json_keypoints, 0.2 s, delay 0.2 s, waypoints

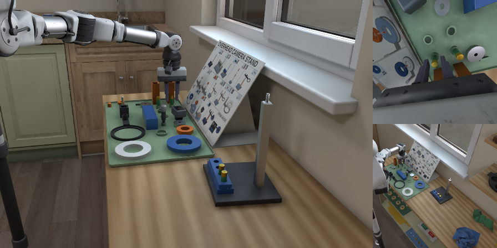R 640 545 46, 0 0 -100, -100 -8 0, 28. Base. Camera 630 -788 492, 5 92 -39, 100 -5 1
{"arm": {"points": [640.0, 544.9, 165.6, 663.7, 546.8, 45.6, 616.0, 542.9, 45.6]}, "base": [0.0, 0.0, 0.000]}

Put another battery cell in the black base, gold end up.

{"arm": {"points": [640.0, 544.8, 165.8, 649.9, 545.6, 45.8, 630.0, 544.0, 45.8]}, "base": [-0.2, 0.2, 0.000]}
